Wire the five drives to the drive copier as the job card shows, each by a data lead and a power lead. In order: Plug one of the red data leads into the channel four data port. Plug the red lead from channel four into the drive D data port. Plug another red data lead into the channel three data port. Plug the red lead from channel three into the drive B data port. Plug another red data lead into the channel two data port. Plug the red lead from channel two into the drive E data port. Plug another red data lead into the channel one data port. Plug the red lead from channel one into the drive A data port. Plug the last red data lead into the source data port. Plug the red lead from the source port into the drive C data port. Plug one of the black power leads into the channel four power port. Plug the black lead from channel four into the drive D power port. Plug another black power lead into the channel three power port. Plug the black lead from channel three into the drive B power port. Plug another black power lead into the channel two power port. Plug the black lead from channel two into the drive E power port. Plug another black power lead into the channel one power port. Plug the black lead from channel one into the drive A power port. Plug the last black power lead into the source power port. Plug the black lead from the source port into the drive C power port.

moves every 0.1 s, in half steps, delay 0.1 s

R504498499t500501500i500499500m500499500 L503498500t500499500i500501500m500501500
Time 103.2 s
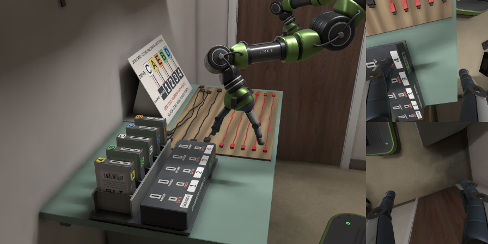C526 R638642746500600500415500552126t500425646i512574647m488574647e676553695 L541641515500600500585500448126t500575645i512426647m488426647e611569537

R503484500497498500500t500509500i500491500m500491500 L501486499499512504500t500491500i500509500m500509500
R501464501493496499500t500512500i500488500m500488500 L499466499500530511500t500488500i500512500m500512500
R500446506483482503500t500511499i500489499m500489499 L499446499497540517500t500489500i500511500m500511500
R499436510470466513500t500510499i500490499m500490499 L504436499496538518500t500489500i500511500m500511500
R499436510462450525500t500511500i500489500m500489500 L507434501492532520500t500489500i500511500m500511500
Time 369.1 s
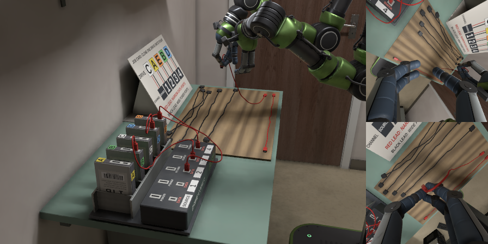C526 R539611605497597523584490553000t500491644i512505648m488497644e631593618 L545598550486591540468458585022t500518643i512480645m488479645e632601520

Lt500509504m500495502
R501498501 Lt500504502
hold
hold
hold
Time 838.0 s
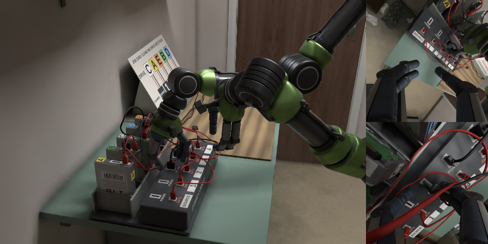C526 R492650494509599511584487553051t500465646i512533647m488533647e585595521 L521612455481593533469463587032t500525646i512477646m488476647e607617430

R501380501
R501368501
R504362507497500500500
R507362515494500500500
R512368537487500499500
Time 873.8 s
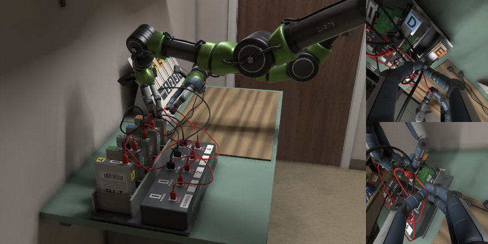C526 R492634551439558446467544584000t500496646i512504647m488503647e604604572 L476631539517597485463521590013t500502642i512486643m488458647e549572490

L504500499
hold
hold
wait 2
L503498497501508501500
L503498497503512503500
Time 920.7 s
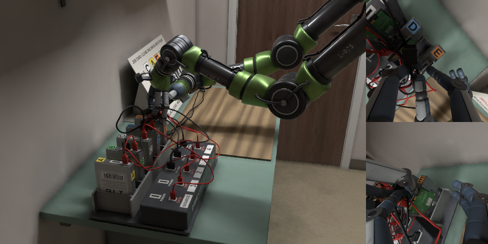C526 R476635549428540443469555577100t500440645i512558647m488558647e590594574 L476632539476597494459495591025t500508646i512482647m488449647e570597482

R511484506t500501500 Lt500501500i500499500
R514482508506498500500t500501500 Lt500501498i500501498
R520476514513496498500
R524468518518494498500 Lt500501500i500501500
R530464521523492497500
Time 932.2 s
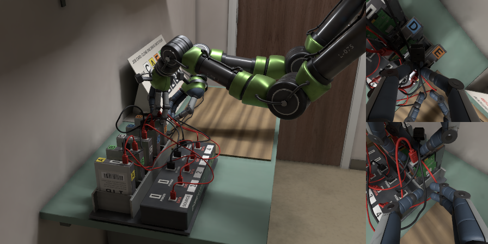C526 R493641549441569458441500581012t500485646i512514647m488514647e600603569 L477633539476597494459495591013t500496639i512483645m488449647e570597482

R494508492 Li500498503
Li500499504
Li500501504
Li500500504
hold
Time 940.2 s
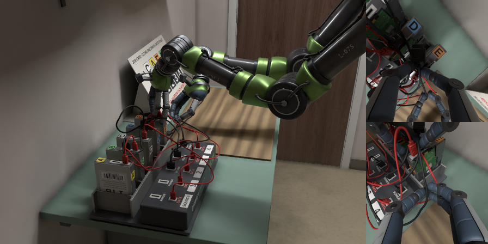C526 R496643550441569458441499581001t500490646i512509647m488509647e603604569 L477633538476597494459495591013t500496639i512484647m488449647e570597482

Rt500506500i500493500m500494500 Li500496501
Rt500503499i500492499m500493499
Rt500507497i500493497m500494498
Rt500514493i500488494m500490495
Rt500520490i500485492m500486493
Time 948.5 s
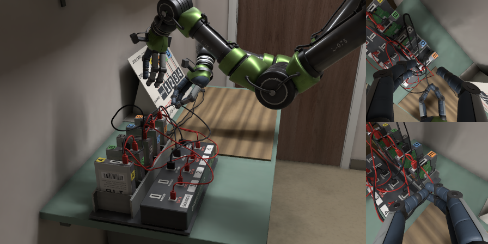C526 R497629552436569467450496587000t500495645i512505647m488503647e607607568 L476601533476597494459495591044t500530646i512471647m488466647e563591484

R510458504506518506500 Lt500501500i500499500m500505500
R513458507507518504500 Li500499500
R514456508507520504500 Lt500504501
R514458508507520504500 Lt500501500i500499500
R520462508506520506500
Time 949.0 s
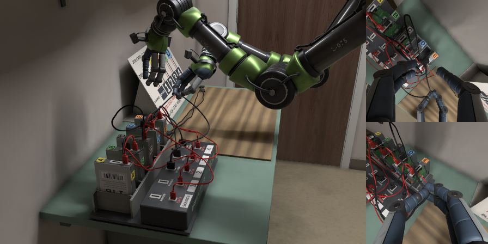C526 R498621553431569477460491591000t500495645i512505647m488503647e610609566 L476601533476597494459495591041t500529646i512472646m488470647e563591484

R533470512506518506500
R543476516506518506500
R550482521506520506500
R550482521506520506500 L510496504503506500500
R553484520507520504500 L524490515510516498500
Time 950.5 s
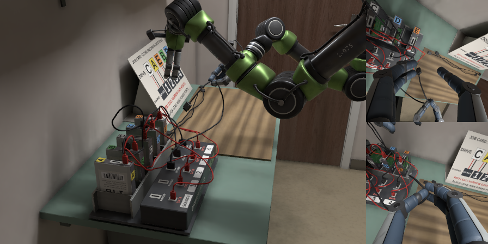C526 R528613555423562518503476597000t500495645i512505647m488503647e646618559 L492599544483595525496474597041t500529645i512472646m488471647e567596480

R527498490 L540512519517528497500
L527508512511518497500
hold
hold
hold
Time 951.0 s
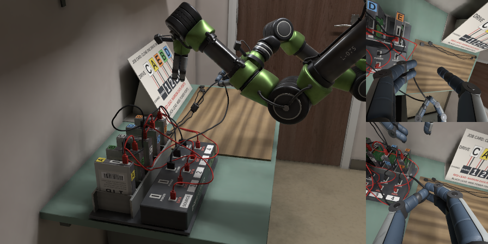C526 R533613554423561519504476597000t500495645i512505647m488503647e651618559 L499601548491593536512465593041t500529645i512472646m488471647e569598478

L501498499
hold
hold
hold
hold
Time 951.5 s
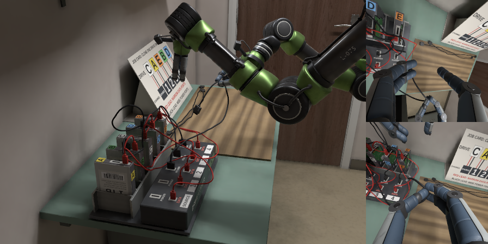C526 R533613554423561519504476597000t500495645i512505647m488503647e651618559 L499601548491593536512465593041t500529645i512472646m488471647e569598478

hold
hold
hold
hold
hold
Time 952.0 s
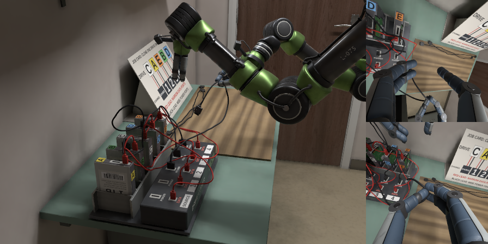C526 R533613554423561519504476597000t500495645i512505647m488503647e651618559 L499601548491593536512465593041t500529645i512472646m488471647e569598478

hold
R506498497 L507502476506492489500
R508496494 L512504453510484479500
R514492491 L516508435514478469500
R517486488 L519510429517476466500
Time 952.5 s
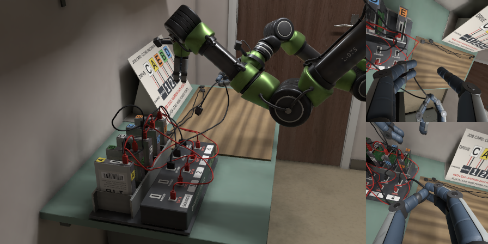C526 R533613553423561519504476597000t500495645i512505647m488503647e651618559 L500602544495592539505462592041t500529645i512472646m488471647e570599476

R522482486 L522514429518476464500
R525480486 L527520432516476463500
R528478483 L533526440516476463500
R531478483 L540532450516474463500
R531476483 L545540463515474464500
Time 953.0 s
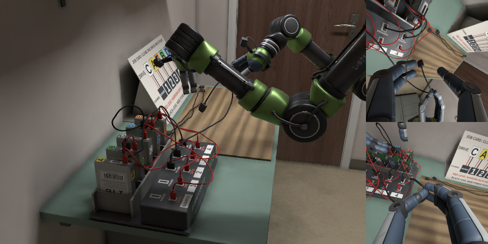C526 R538609550423561519504476597000t500495645i512505647m488503647e653618559 L505606531511586550479453586041t500529645i512472646m488471647e575605466

R529478484 L551544474515476464500
R527480484 L551544485512482473500
R524482487 L551542494508488483500
R518486490 L544538498
R514490491 L538532501
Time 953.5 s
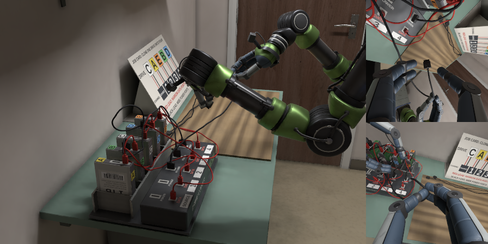C526 R543605547423561519504475597000t500495645i512505647m488503647e656617559 L515614527519578559458452577041t500529645i512472646m488471647e588611461

L525522500
hold
L506504500
hold
hold
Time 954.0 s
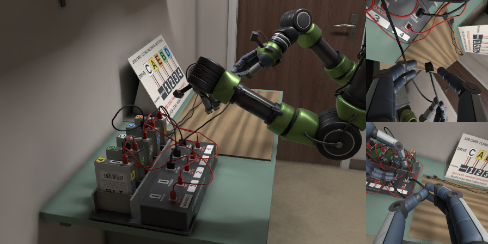C526 R544604546423561519504476597000t500495645i512505647m488503647e656617559 L518618527519578559457452577041t500529645i512472646m488471647e593613459

hold
R503498500
L501498501
hold
L501500501
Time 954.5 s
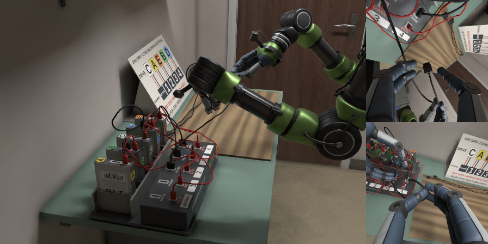C526 R544604546423561519504476597000t500495645i512505647m488503647e656617559 L518618527519578559457452577041t500529645i512472646m488471647e593613460

hold
hold
hold
L503498500
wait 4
Lt500493500i500506500m500506500
Li500505501
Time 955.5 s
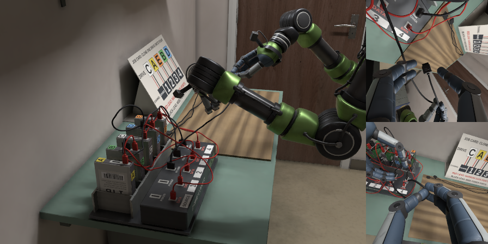C526 R544604546423561519504476597000t500495645i512505647m488503647e656617559 L518618527519578559457452577041t500529645i512472646m488471647e593613460

Li500505501
Li500506501
Li500507500
Li500507499
Li500505499
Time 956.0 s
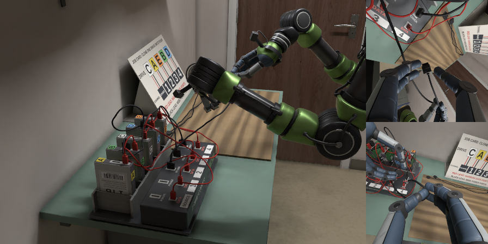C526 R544604546423561519504476597000t500495645i512505647m488503647e656617559 L518618527519578559457452577026t500522645i512482647m488477647e593613460

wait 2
L510502507500498494500
L516504515501496487500
L522508521500494483500
L523508522500492483500
L520508517501494487500
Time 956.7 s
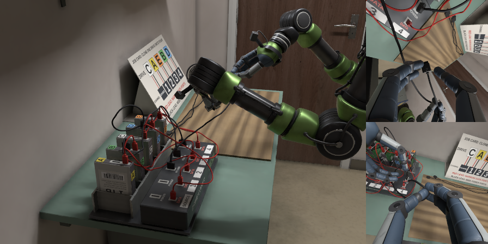C526 R544604546423561519504476597000t500495645i512505647m488503647e656617559 L520619529522577560454455576025t500522645i512485647m488477647e594613460

L514508514
L509508508
L507508507
L504504504
hold
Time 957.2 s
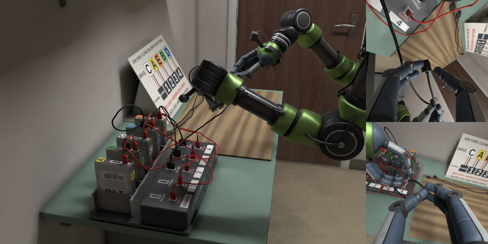C526 R544604546423561519504476597000t500495645i512505647m488503647e656617559 L523620532525575561449457575025t500522645i512485647m488477647e596614460

hold
hold
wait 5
L503502503499500499500
L504504504499502499500
L504506507
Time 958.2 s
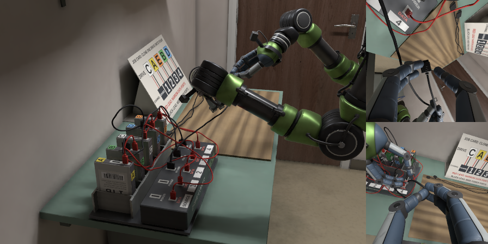C526 R544604546423561519504476597000t500495645i512505647m488503647e656617559 L523621532525575561449457575025t500522645i512485647m488477647e596614460

L504506507499502499500
L506506506
L506508506497502497500
L507508507
L504506507
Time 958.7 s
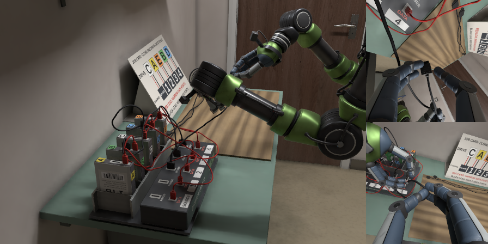C526 R544604546423561519504476597000t500495645i512505647m488503647e656617559 L524623534528576559449459576025t500522645i512485647m488477647e595614461

L504504504499500499500
hold
hold
hold
Rt500525485i500478488m500481489 L504500501
Rt500535473i500469480m500471481 L503502503
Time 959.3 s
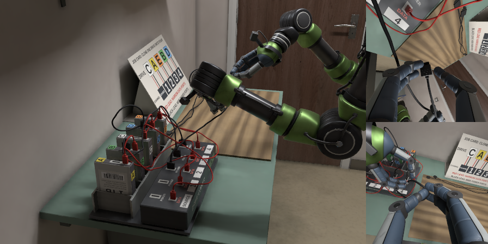C526 R544604546423561519504476597000t500495645i512505647m488503647e656617559 L524624534528576559449460576025t500522645i512485647m488477647e595614461

Rt500537471i500467478m500469479 L503502503
hold
Rt500534473
hold
hold
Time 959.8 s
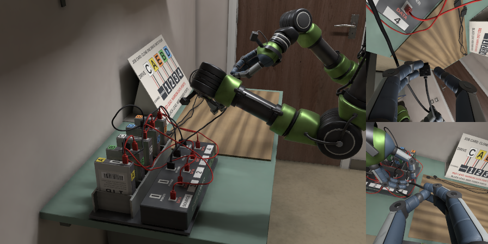C526 R544604546423561519504476597000t500499643i512502646m488501645e656617559 L524624535528576559449460576025t500522645i512485647m488477647e595614461

Lt500492500m500510500
hold
hold
Lt500494500m500508499
Lt500492499m500512497
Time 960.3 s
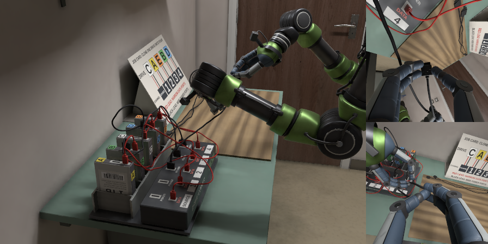C526 R544604546423561519504476597000t500499643i512502646m488501645e656617559 L524624535528576559449460576017t500517646i512485647m488482648e595614461

Lt500490498m500515496
Lt500490497m500516494
Lt500500499m500500499
Lt500505501m500493502
Lt500506501m500491503
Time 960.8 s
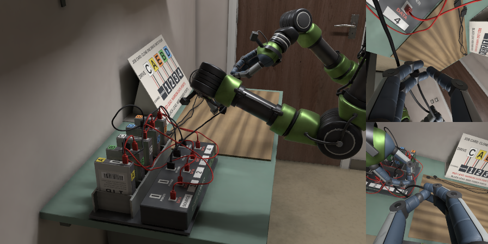C526 R544604546423561519504476597000t500499643i512502646m488501645e656617559 L524624535528576559449460576000t500508644i512485647m488496644e595614461

Lt500504501
hold
hold
hold
hold
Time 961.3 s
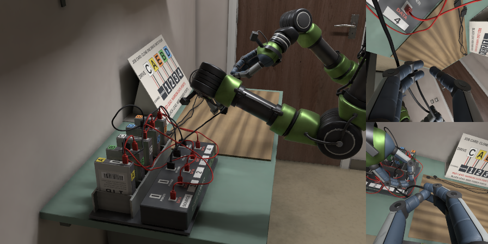C526 R544604546423561519504476597000t500499643i512502646m488501645e656617559 L524624535528576559449460576011t500514645i512485647m488488646e595614461

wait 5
L500490494
L498482487
L494476483
L495476479500498500500
L508486480506488500500
L524498478510476501500
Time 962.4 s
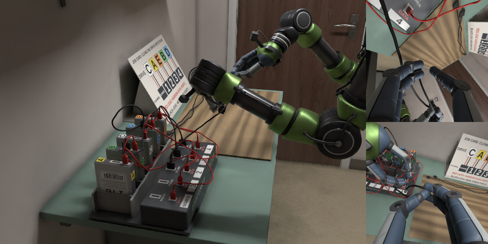C526 R544604546423561519504476597000t500499643i512502646m488501645e656617559 L523621532528576559449460576011t500514645i512485647m488488646e594614461

L535506478514466503500
L541510478517460503500
L544510478517460503500
L541512481516460501500
L530506487510472501500
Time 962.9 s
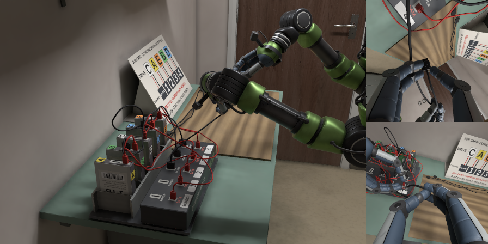C526 R544604546423561519504476597000t500499643i512502646m488501645e656617559 L529622528511570571433453557011t500514645i512485646m488487646e616618454

L518504493
hold
hold
hold
hold
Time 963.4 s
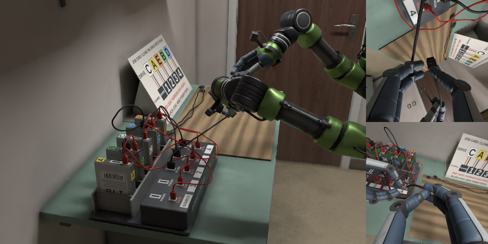C526 R544604546423561519504476597000t500499643i512502646m488501645e656617559 L532623527504567574428451549010t500514645i512486646m488488646e621618452

L503498500t500509500m500489500
hold
hold
Lt500502500m500494501
hold
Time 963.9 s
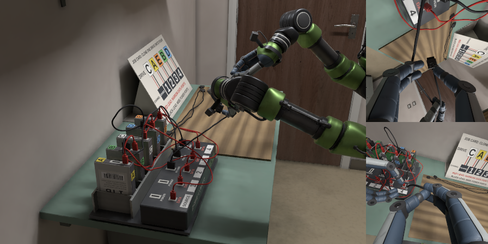C526 R544604546423561519504476597000t500499643i512502646m488501645e656617559 L532623527504567574428451549022t500522645i512486646m488481646e621618452

hold
L503500500501500501500
hold
hold
L503498500500500500500
hold
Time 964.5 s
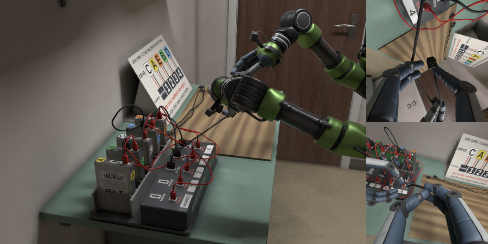C526 R544604546423561519504476597000t500499643i512502646m488501645e656617559 L532623527504567574428450548022t500522645i512485646m488481646e622618452

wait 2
L496500504501502499500
L489502511501504496500
L483504517501506496500
L482504519501506496500
L489506517
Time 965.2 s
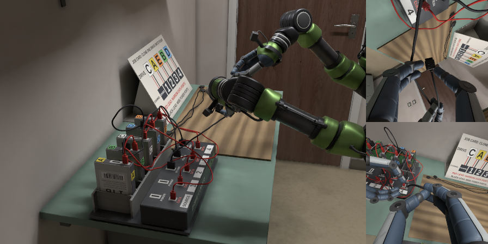C526 R544604546423561519504476597000t500499643i512502646m488501645e656617559 L530623528506566575428451549023t500522645i512485646m488480646e619618453

L495508514501502499500
L502510513
L503510514
L503508511
L503506508
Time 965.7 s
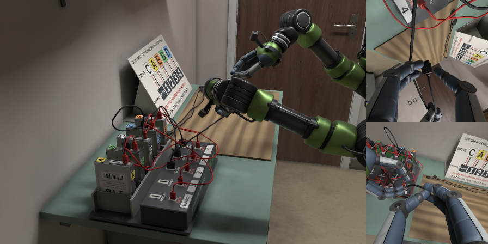C526 R544604546423561519504476597000t500499643i512502646m488501645e656617559 L528625532509566575428452550023t500522645i512485646m488479646e616617454

L503506506
L503504506
hold
hold
hold
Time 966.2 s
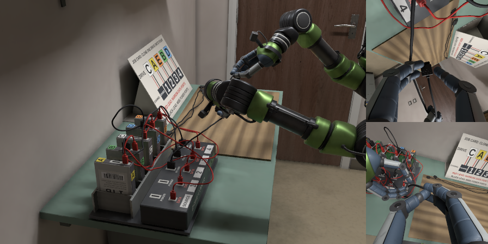C526 R544604546423561519504476597000t500499643i512502646m488501645e656617559 L529626533509566575428452550023t500522645i512485646m488479646e616617454

Lt500494500m500507500
hold
Lt500495500
Lt500495500m500505500
Lt500493499m500507499
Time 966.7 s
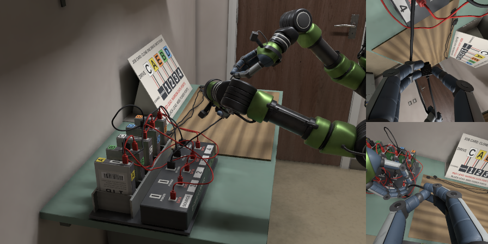C526 R544604546423561519504476597000t500499643i512502646m488501645e656617559 L529626533509566575428452550017t500518646i512485646m488483647e616617454

Lt500491498m500509498
Lt500491497m500512497
Lt500491496m500515495
Lm500517493
hold
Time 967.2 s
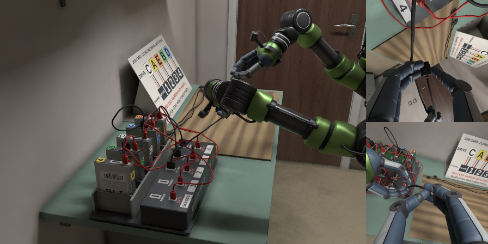C526 R544604546423561519504476597000t500499643i512502646m488501645e656617559 L529626533509566575428452550014t500515646i512485646m488482648e616617454

hold
hold
Rt500529478i500474483m500476484
Rt500510492i500492493m500494494
Rt500485501i500515500m500516500
Rt500475503i500522501m500524502
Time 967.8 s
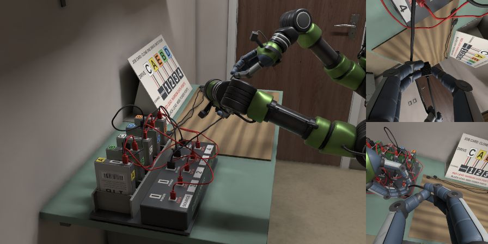C526 R544604546423561519504476597000t500498641i512504645m488504644e656617559 L529626533509566575428452550015t500516646i512485646m488483647e616617454

Rt500472504i500524501m500525502
Rt500483502i500514501m500514501
Rt500495500i500505500m500504500
Rt500501500
Ri500499500
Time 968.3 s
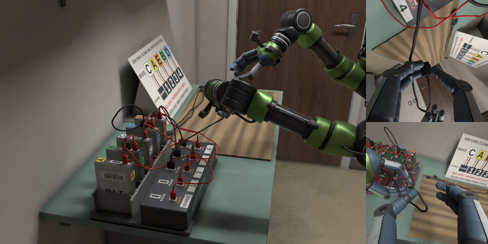C526 R544604546423561519504476597036t500472645i512526646m488526646e656617559 L529626533509566575428452550015t500516646i512485646m488483648e616617454

hold
hold
hold
R503496500
R503492500
R503488500
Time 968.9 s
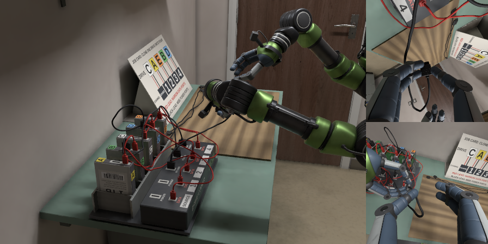C526 R544604546423561519504476597034t500474645i512525646m488525646e656617559 L529626533509566575428452550015t500516646i512485646m488483648e616617454

R501484499
R501484499
R501482499
R503484500
R503482500
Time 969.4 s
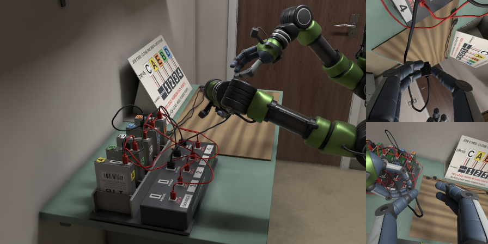C526 R544601546423561519504476597034t500474645i512525646m488525646e654618559 L529626533509566575428452550015t500516646i512485646m488483648e616617454

R503486500
hold
L503500500
hold
hold
R501498490490508493500t500502500i500499500m500498500 L504500493
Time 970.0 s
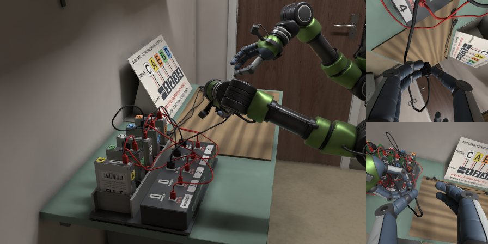C526 R544599546423561519504476597034t500474645i512525646m488525646e652618559 L529626533508566575428452550015t500516646i512485646m488483648e616617454

R503500480479516488500t500508498i500494499m500494499 L506500489
R504500473469524483500t500504499i500497499m500497499 L507500482501502499500
R504500470464526482500t500499500i500501500m500501500 L508500480
R504500470463528481500t500496501 L507500479500502497500
R502502472463528481500i500502501 L508500480
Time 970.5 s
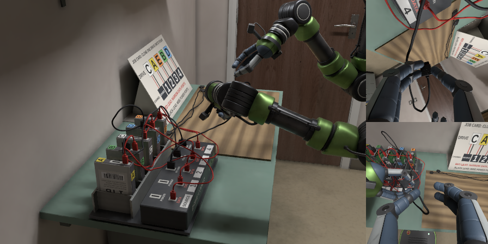C526 R544600542432571517515491598028t500477645i512523646m488522646e648618559 L529626530509565575428452551015t500516646i512485646m488483648e617618454

R502504472463528481500 L508502480499502499500
R501506470463528481500 L508502480
R500506472463526481500 L508502480
R500506472463526481500 L507500479500502500500
R498508473463526481500 L507500479501502499500
